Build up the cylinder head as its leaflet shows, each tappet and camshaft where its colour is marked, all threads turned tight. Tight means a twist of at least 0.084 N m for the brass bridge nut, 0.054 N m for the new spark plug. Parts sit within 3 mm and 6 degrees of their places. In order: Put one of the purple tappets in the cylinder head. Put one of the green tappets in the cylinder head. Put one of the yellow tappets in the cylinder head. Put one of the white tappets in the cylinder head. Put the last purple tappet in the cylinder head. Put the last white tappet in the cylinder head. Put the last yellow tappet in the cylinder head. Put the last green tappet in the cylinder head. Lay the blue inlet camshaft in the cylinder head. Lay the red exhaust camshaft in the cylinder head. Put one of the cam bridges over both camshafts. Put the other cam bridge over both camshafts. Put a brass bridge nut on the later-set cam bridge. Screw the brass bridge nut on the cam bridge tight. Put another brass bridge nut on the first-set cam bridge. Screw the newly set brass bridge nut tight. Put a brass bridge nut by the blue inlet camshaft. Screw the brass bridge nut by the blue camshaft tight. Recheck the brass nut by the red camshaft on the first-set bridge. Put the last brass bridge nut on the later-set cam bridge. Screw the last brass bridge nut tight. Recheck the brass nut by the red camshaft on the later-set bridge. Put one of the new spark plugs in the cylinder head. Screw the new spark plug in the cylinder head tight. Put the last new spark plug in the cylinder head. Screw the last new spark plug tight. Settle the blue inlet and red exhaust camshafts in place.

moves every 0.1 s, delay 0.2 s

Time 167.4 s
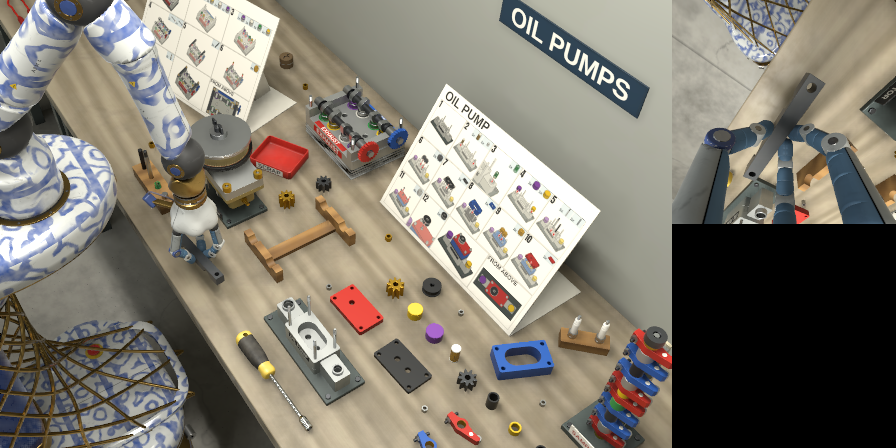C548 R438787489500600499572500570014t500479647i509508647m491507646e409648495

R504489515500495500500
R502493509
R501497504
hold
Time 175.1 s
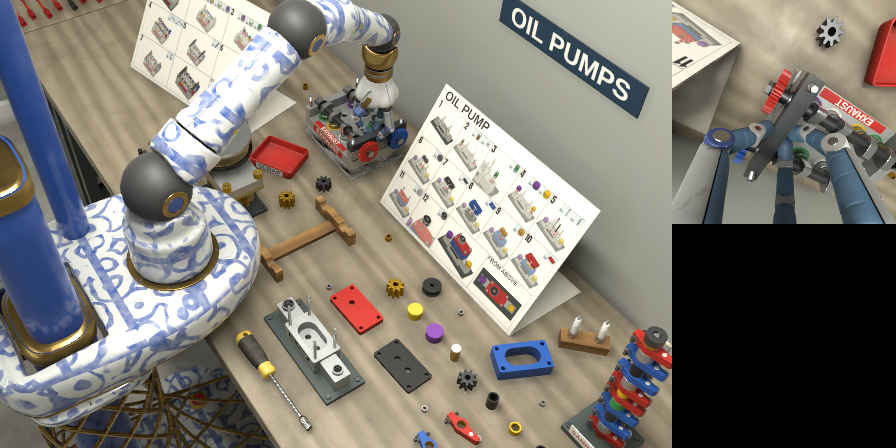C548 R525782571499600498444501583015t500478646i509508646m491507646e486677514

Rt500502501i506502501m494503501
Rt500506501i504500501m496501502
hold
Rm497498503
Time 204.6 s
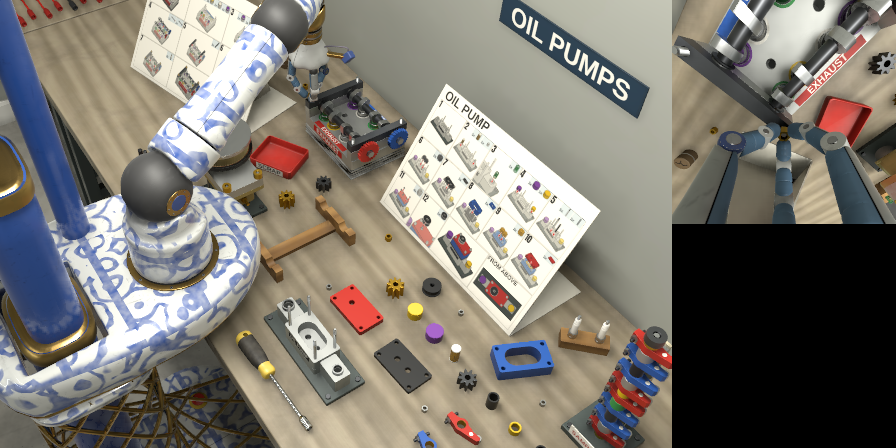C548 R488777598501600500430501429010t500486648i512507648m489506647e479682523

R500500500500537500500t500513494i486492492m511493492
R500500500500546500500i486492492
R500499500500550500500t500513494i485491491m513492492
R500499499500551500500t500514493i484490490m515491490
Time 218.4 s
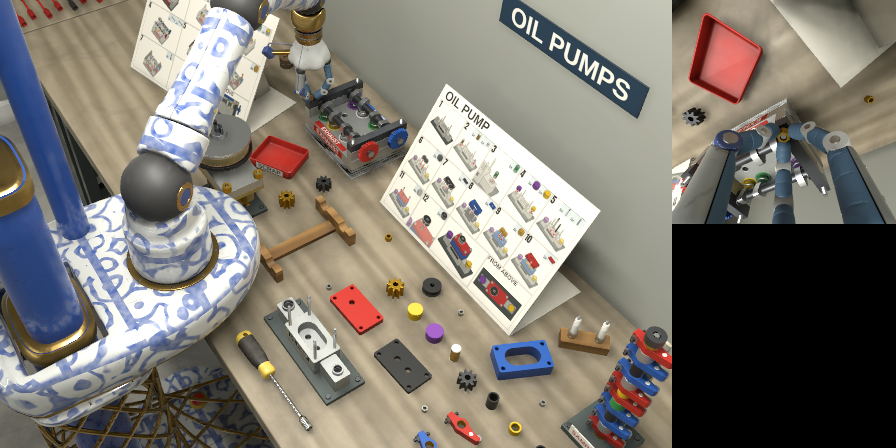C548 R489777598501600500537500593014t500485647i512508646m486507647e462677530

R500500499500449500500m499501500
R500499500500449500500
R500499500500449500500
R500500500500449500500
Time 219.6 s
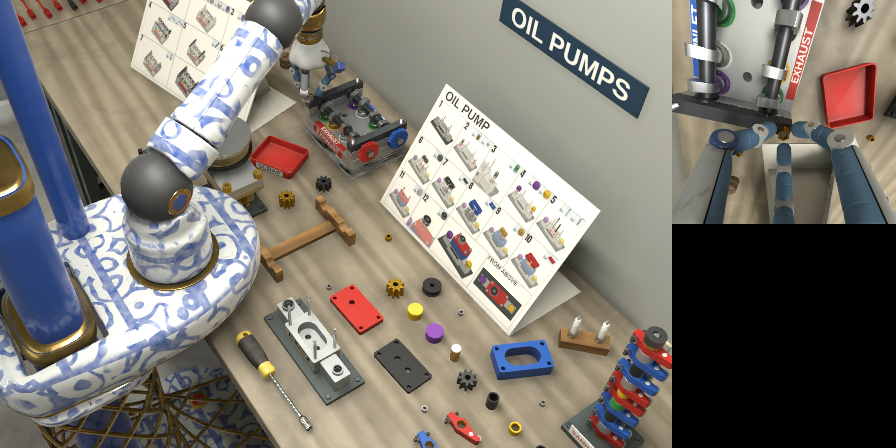C548 R488777598500600500408500461021t500482647i516509646m484509646e476681525

R500501500501481500500
R500501499500490500500
R500500500500496500500
hold
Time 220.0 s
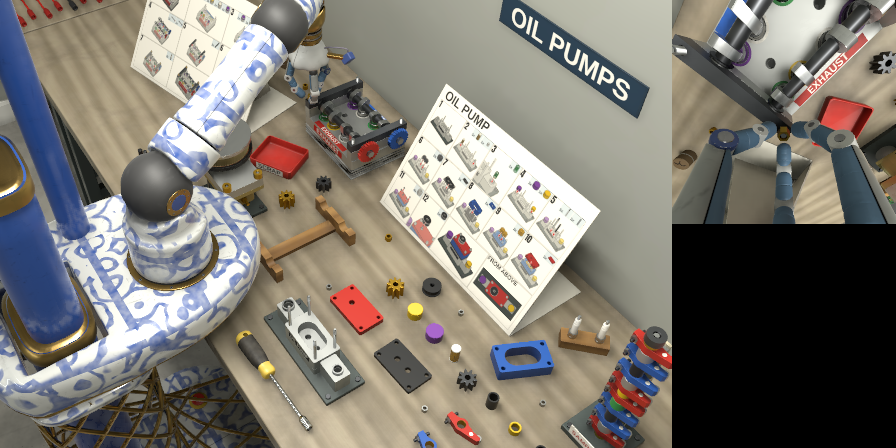C548 R488777598500600500431501427021t500482647i516509646m484509646e479682524

hold
R500499500t500503500i498499500m502499500
Rt500505500i496498500m504498500
Rt500505500i496497500
Rt500505500i496497500m504498500
Rt500501500i496497500m504498500
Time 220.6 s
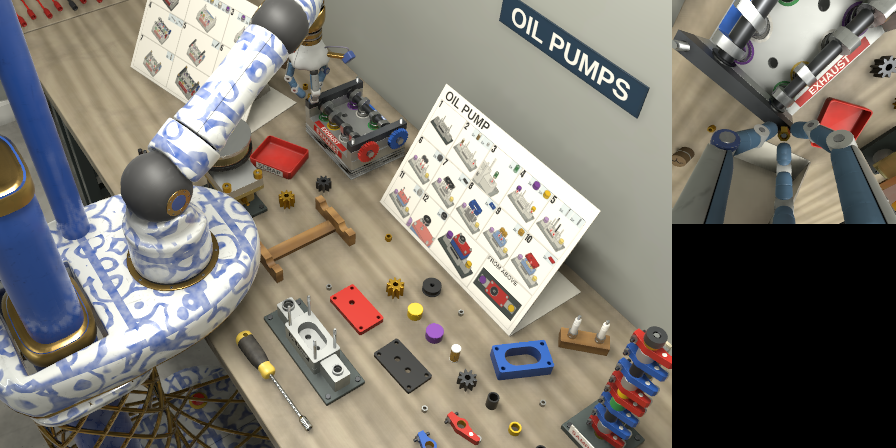C548 R488777598500600500433501426017t500484647i514509647m485509646e479682524

R500499500500503500500i500499500m504498500
R500500500500513500500i500500499m504498500
R500500500500524500500m502499500
R501500500500537500500t500506497i492496496m505497497
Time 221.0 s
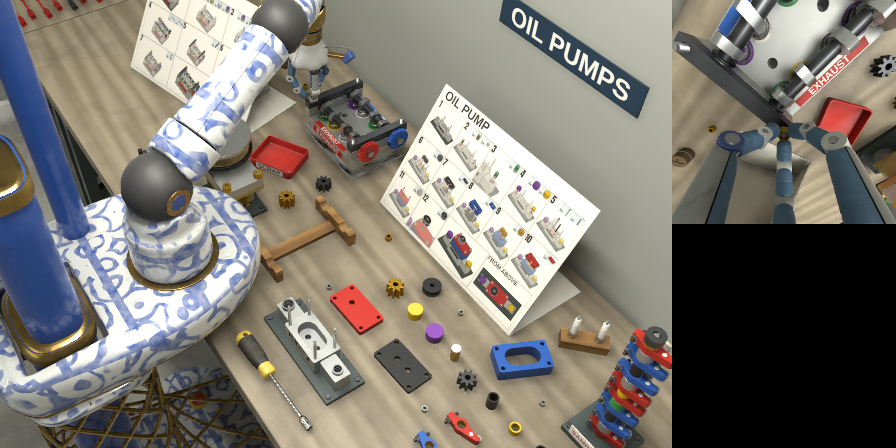C548 R488777598500600500431500427011t500486647i512507647m489507647e479682524

R501500500500547500500t500511495i486493493m510493493
R500500499500551500500t500515493i481490489m515490489
R500499499500552500500i482490490
R500499500500552499500i484490491
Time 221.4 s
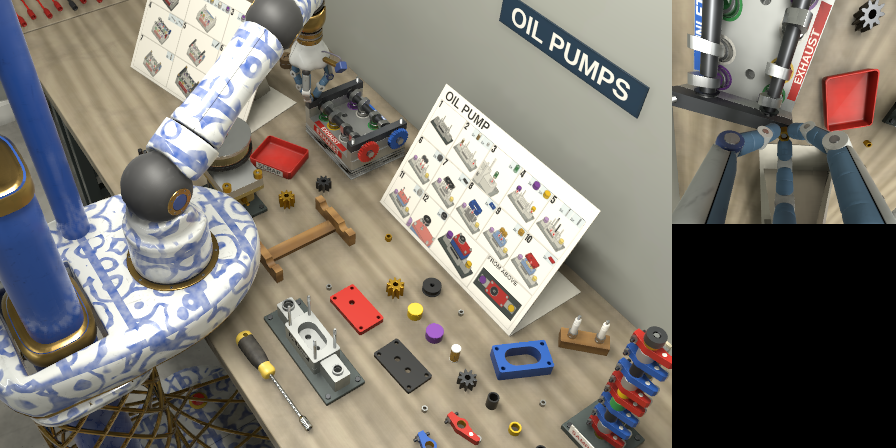C548 R488778598500600500404500473009t500487646i511506646m491507646e476681525

R500499500500552499500t500513493m516491490
R500499500500552500500
R500499500500552500500
R500499500500552500500
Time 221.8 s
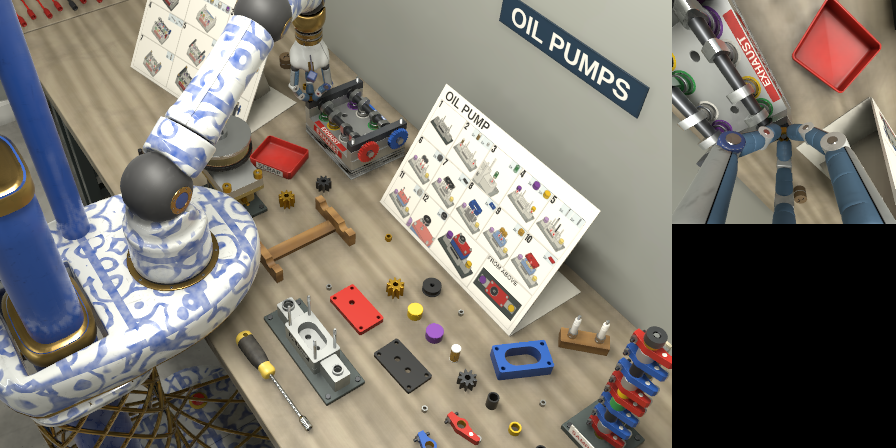C548 R489778598501600500413500550007t500488647i510506646m490506646e471679527

R500499499500552500500
R500499499500551500500
R500499500500552500500
R500499500500552499500
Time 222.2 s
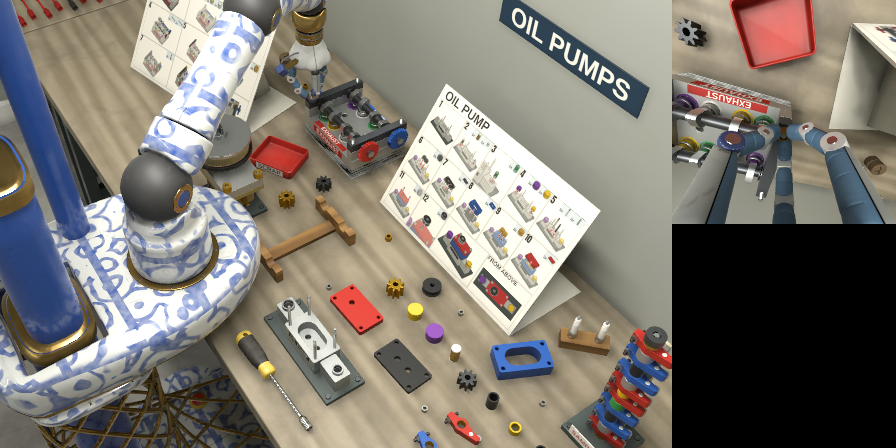C548 R489778598500600500476500597007t500488646i510506647m490506646e467678529

R499499500500549499500
R499499500500539500500
R500499500500527500500
R500499500500514500500
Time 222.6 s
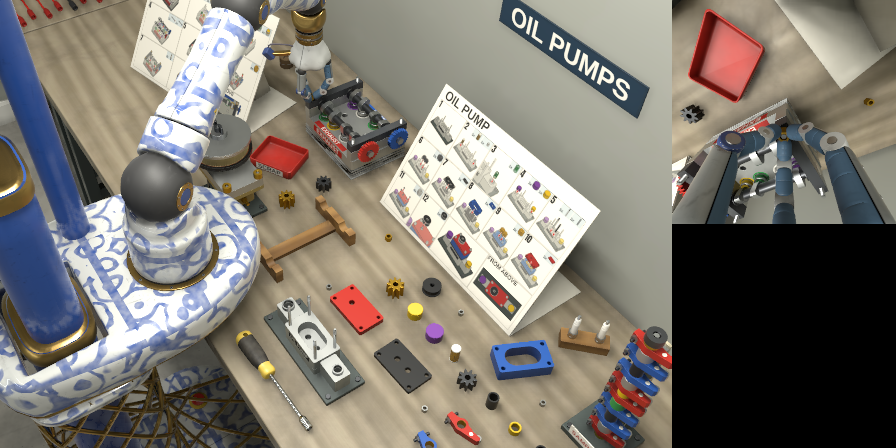C548 R489778598501600500551500586007t500488646i510506647m490506646e461677531

Rt500509496i489493494m511493493
hold
hold
hold
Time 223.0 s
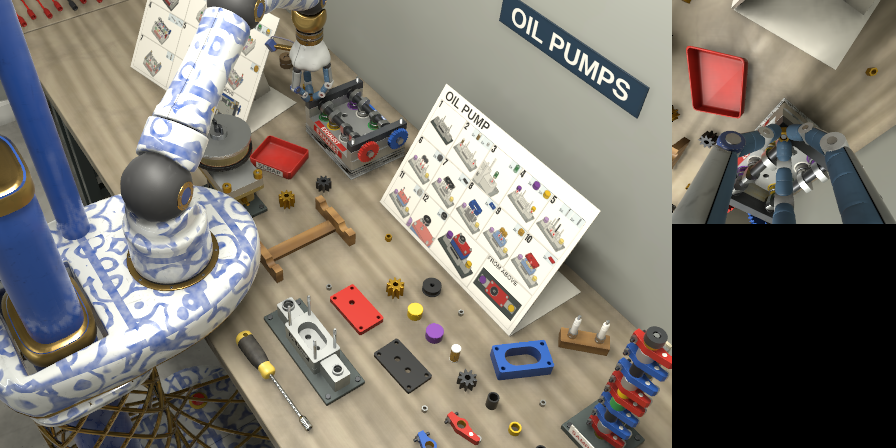C548 R489778598500600500571500570008t500488647i510506647m490506646e460677531

R499500500500499500500t500507497i492495496m509495495
R499500500500497500500t500502499i497498499m503498499
R500499500500490500500t500499500i501500500m499500500
R500499500500481500500t500499500i501500500m499501500
R500499499500467500500t500498500i502501500m499501500
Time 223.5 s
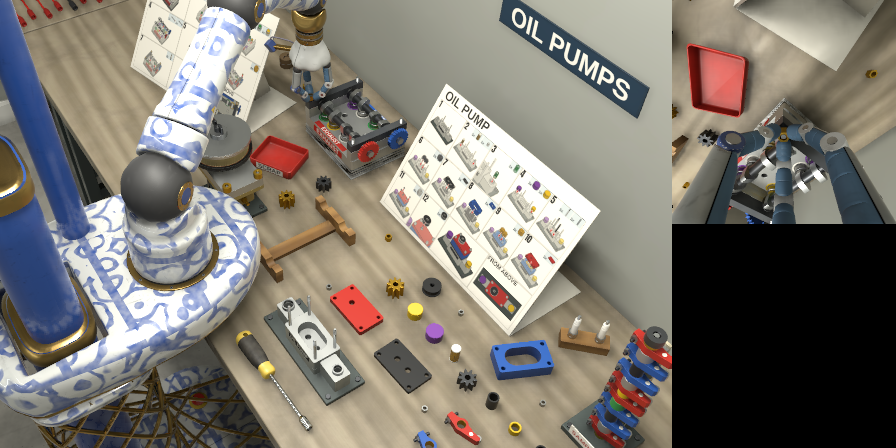C548 R489778598500600500568500573009t500487647i510507647m489506647e460677531

R500498499500455500500t500498499i503501499m499502499
R500498500500450500500t500495499i505502499m497503499
R500499500500449500500t500497499m497503499
R500500500500449500500t500498500m497502500
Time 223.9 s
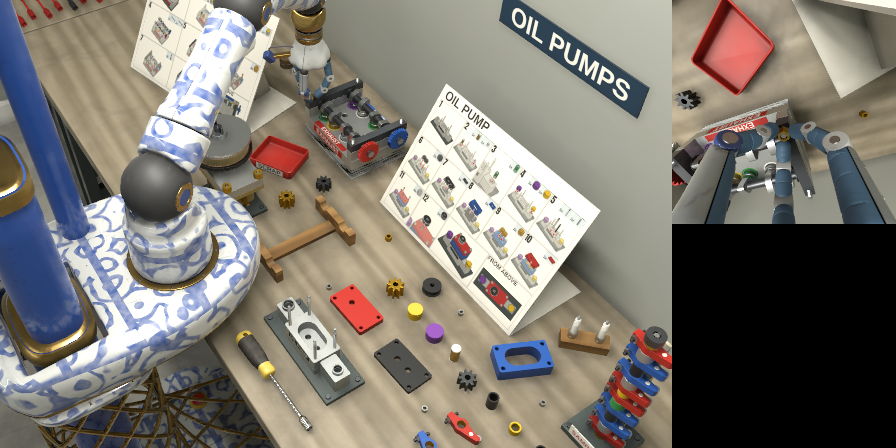C548 R489777598501600500519500598014t500484647i513508647m487507647e463677530

R500500500500449501500
R500500499500449500500
R500499499500449500500
R500499500499449500500
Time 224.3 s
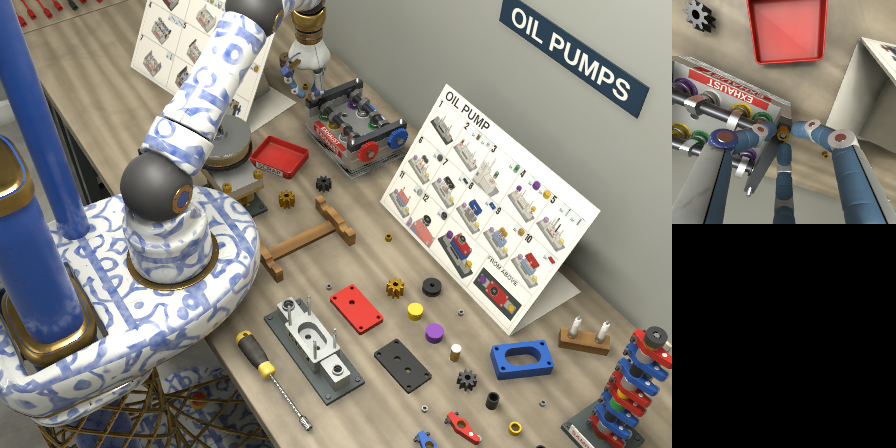C548 R489777598500600501444500583021t500482646i516509646m484510646e468678528

R500500500500449500500
R500500500500449500500
R500500500500449500500
R500500500500449500500
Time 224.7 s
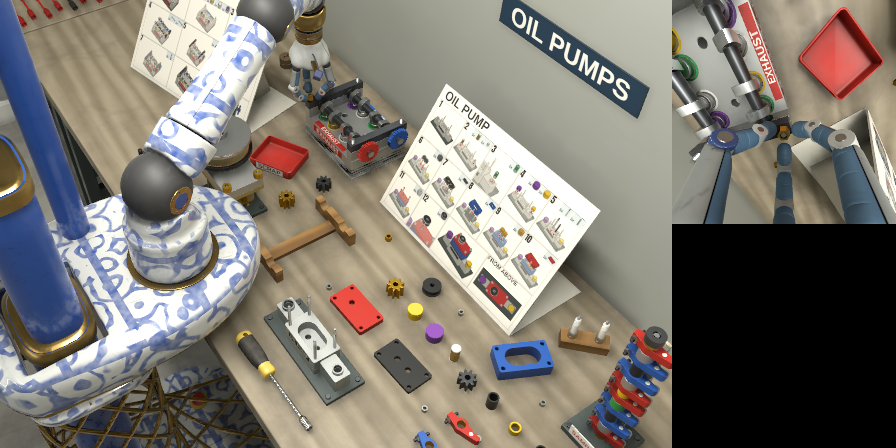C548 R489777598500600501402500519021t500482646i516509646m484510646e473679526

R500500500500450500500
R499501499500459500500
R500501499500470500500
R500501500500481500500
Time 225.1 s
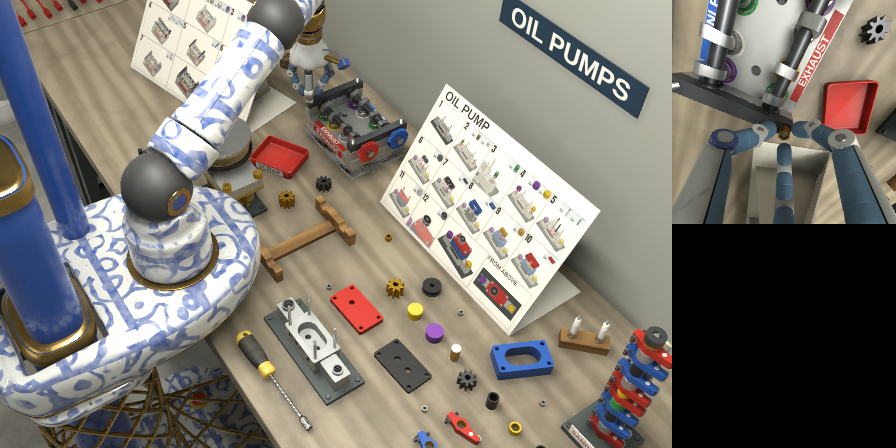C548 R488777598501600501416501446021t500482646i516509646m484510646e477681524

R500500500500490500500
R500500500500496500500
hold
hold
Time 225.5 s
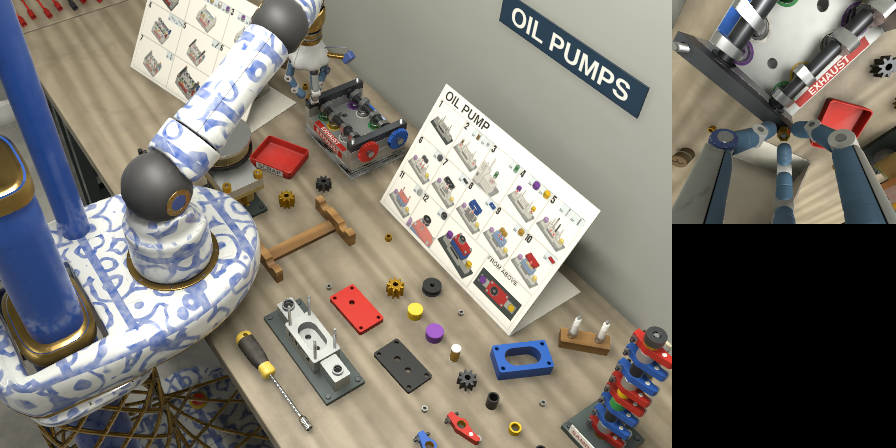C548 R488777598501600501433501426021t500482646i516509646m484510646e479682524

R500499500500498500500t500503500i498499500m502499500
R500499500500496500500t500505500i497498500m504498500
R500500500500496500500i497498500
R500500500500496500500t500505500i496498500m504497500
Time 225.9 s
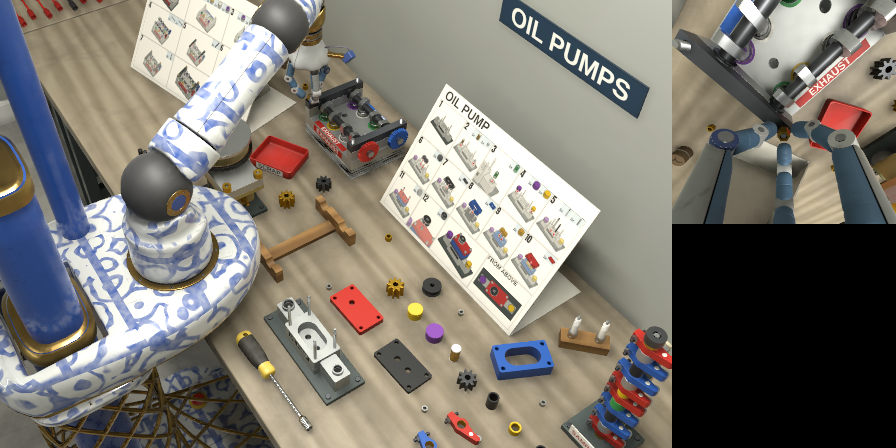C548 R488777598501600501434501424019t500483646i516509646m484509646e479682523

Rt500505500i496498500m504497500
R500500500500503501500t500499500i496498500m504497500
R500500500500513500500i498499500m502499500
R500500500500524500500t500506497i494497497m506497497
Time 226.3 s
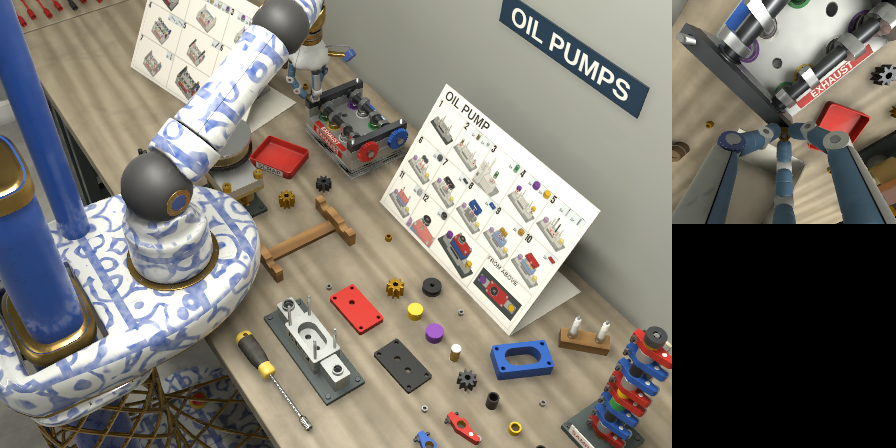C548 R489777598500600501437501422010t500487647i512507647m489507647e479682523

R500500500500537500500t500512495i489493493m512493493
R500500500500548500500t500515493i484491489m516490489
R500500500500552500500i484491490
R500499500500553500500
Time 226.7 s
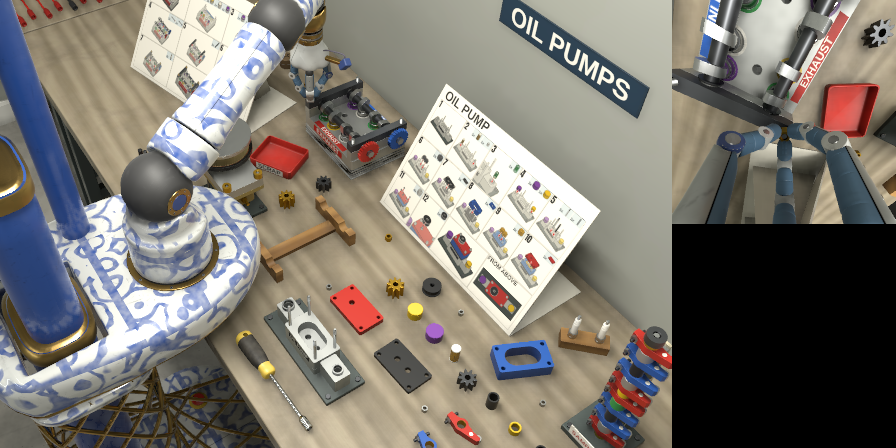C548 R489778598500600501410500457008t500488646i511506646m490507647e477682524

R500499500500554500500
R499499500500553500500
R499499500500553499500
R499499500500553500500
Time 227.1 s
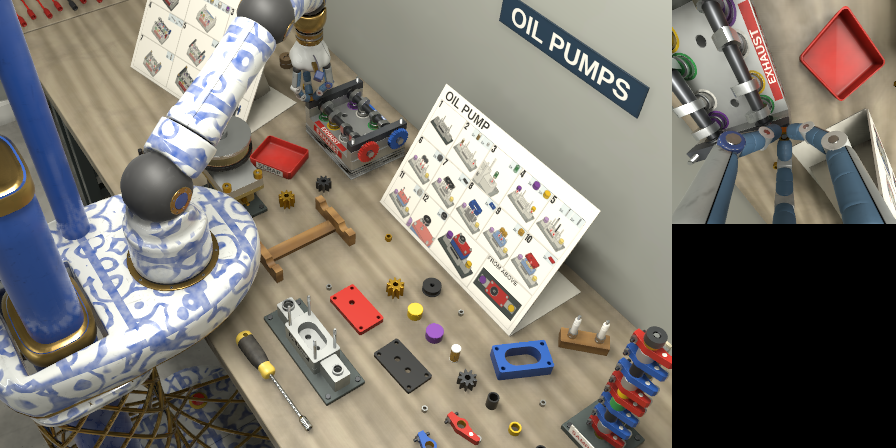C548 R489778598500600501407500537007t500488646i511506646m491506646e473679526

R500499500500553500500
R500499500500553500500i485493491
R499499500500553500500
R499499500500553500500
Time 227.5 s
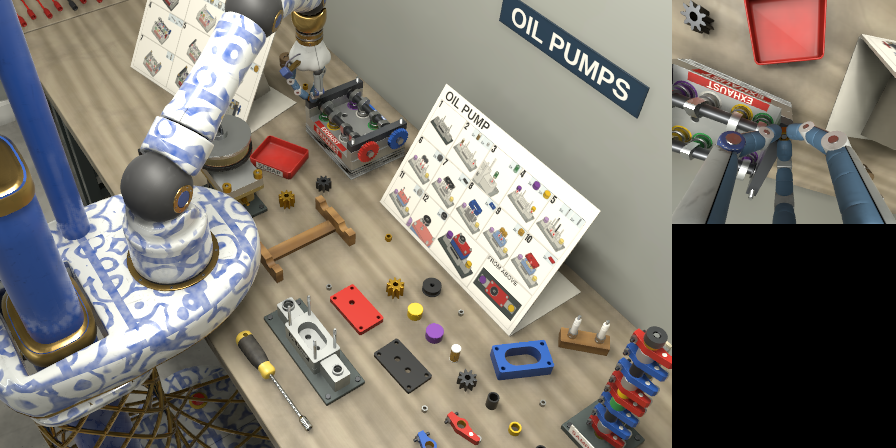C548 R489778598500600500464500593007t500488646i511506646m491506646e468678528

R500499500500553500500
R500499500500551500500
R500499501500540500500
R499499501500527500500
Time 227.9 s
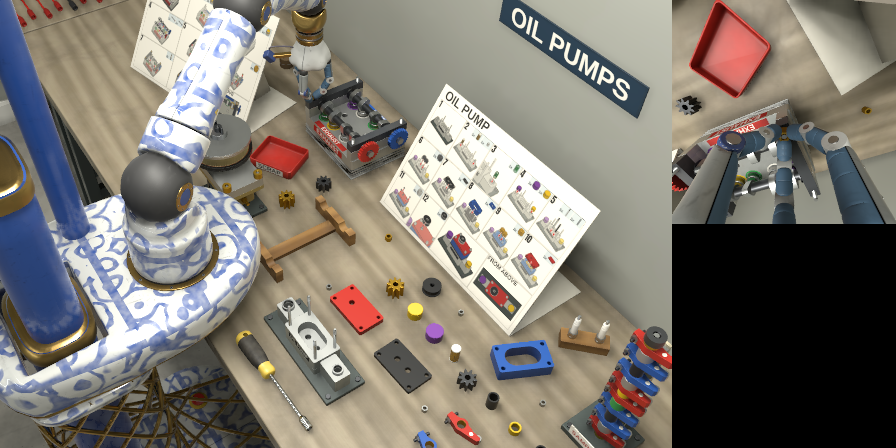C548 R489778598500600500543500590007t500488646i510506646m490506646e463677530

R499499500500514500500
hold
hold
Rt500510495i489494494m512494493
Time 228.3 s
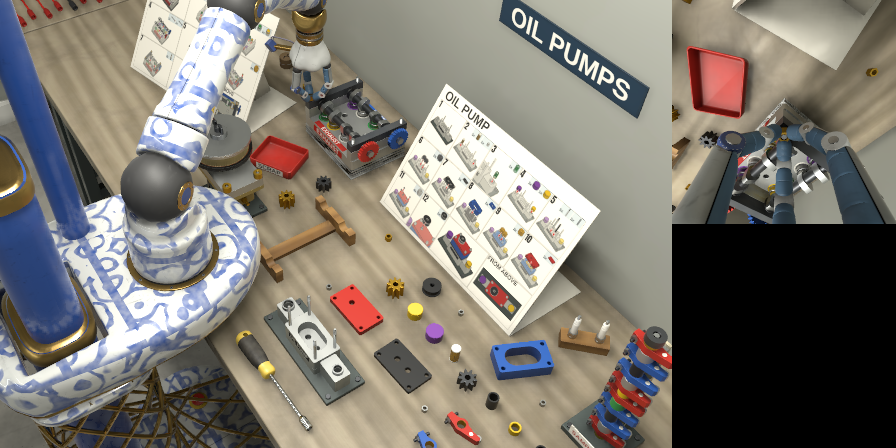C548 R489778598500600500571500570007t500488646i510506646m490506646e460677531

R500499500500496499500t500503498i496498498m504498498
R500499500500489500500t500499500i501500500m499500500
R500499500500480500500t500499500i501501500m499500500
R500499500500466500500t500498500i502501500m499501500
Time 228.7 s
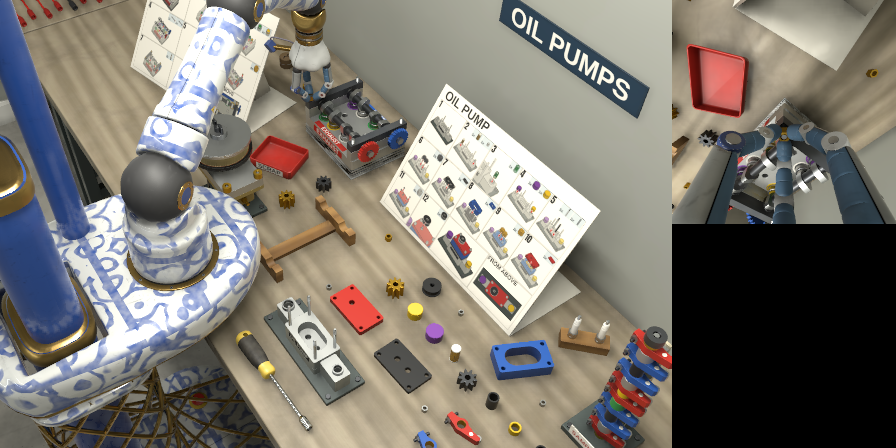C548 R489778598501600500568500573009t500488646i510507646m489506647e460677531

R500498500500455500500t500498500i502501500m499502500
R500498500500450500500t500497499i503501499m498502499
R500499499500449500500t500497499i502501500m498502499
R500500499500449501500
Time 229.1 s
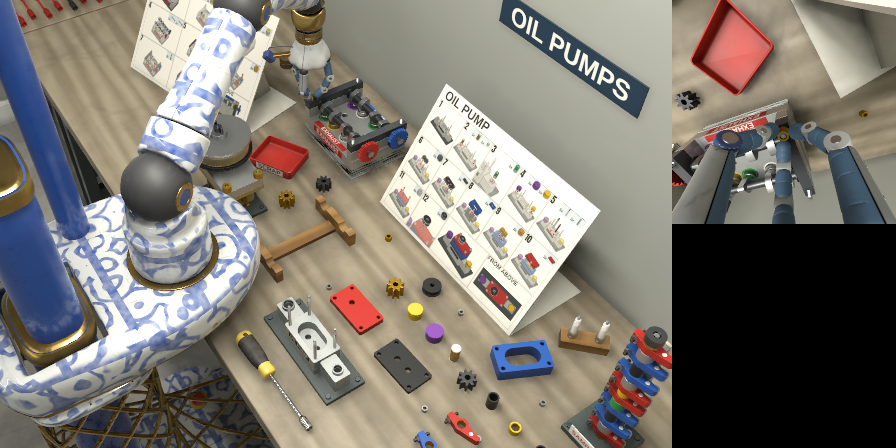C548 R489777598501600500519500598014t500485647i512508646m487508647e463677530

R500500500500449501500t500499500i502501500
R500500500500449500500i502500501
R500500500500449500500t500500501
R500500500500449500500i501500501
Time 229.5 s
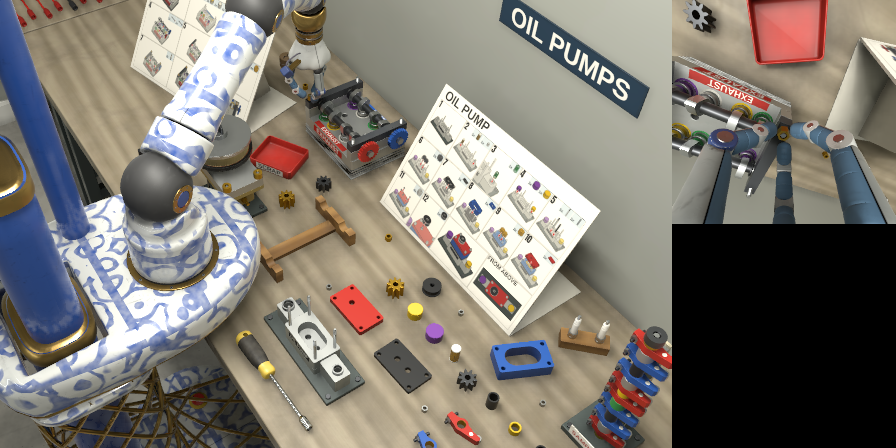C548 R489777598500600501444500583019t500482646i514509646m485509646e468678528

R500500500500449500500
R500500499500449500500
R500500499500449500500
R500499500500449500500
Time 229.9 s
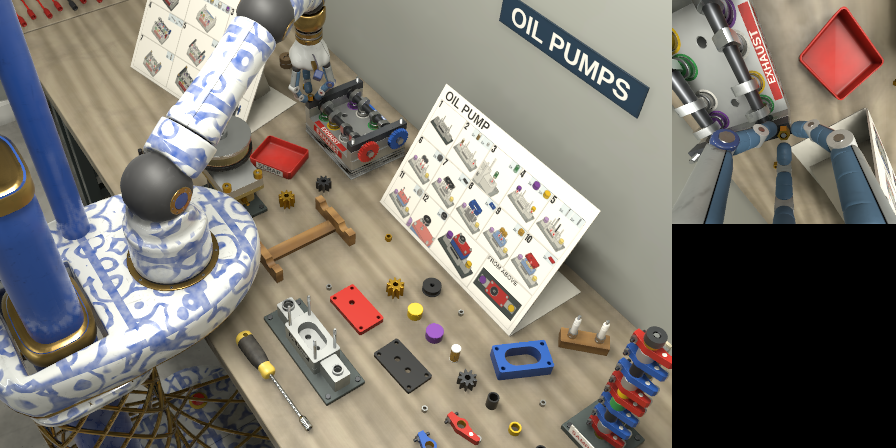C548 R489777598500600501402500518020t500482647i516509647m485509646e473679526

R500499500500450500500
R500501500500459500500
R500502500500470500500
R500501500500481500500
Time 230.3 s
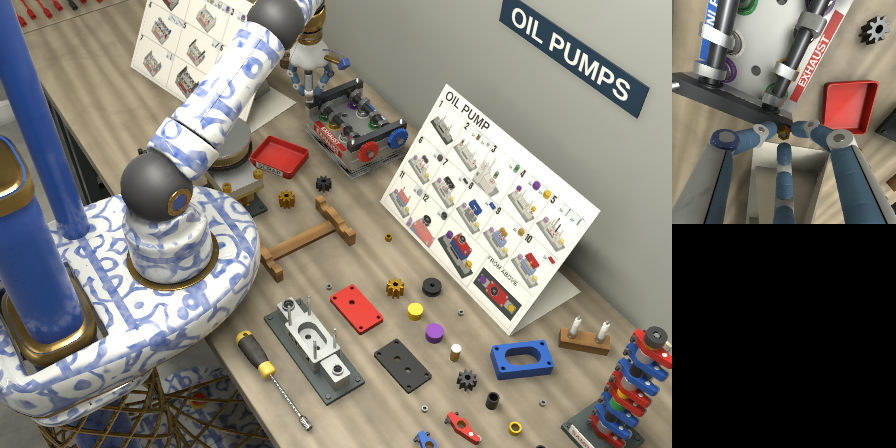C548 R489777598500600501416501446020t500482647i516509647m485509646e477681524

R500500500500490500500
R500500500500496500500
hold
hold
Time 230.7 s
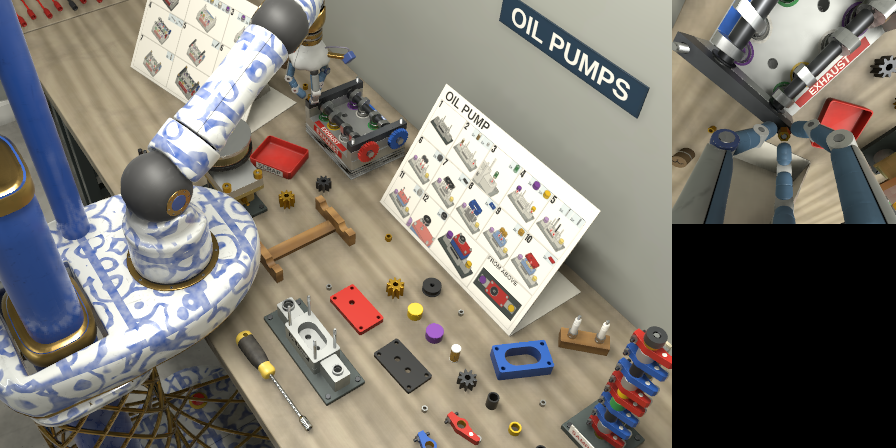C548 R489778598500600500433501426020t500482647i516509647m485509646e479682524

R500500500500499500500t500503500i497498500m501499501
R500500500500497500500t500506500i495497500m503498501
R499500499500497500500
R499499499500497500500t500506500i495497500m505497500
R500499500500499500500t500501499i495497499m505497499
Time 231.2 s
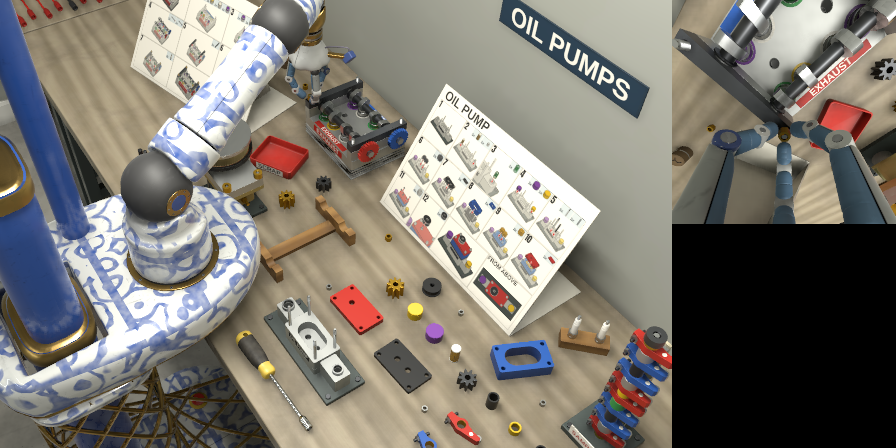C548 R489778598500600500435501424016t500485647i514508647m485509647e479683524

R500500500500503500500i499500499m505497499
R500500500500513500500t500505498i495497497m503498498
R500500500500524500500t500510496i489494494m509495495
R500500500500537500500t500513495i486492492m511493493
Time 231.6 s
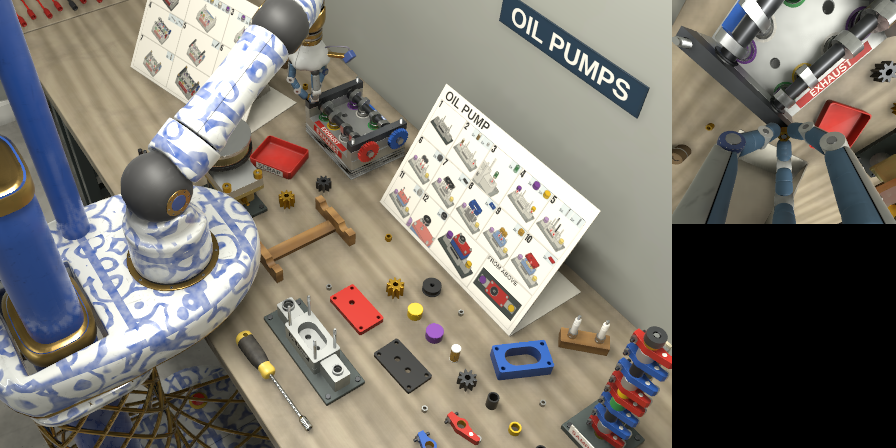C548 R488778598501600500435501424010t500486647i511506648m489506647e479683524

R500499500500548500500t500512494i485492492m512492493
R500499500500552500500t500513494i484491491m513491492
R500500500500553500500t500514493i483491490m515490491
R499499500500553500500i482490489m515490490
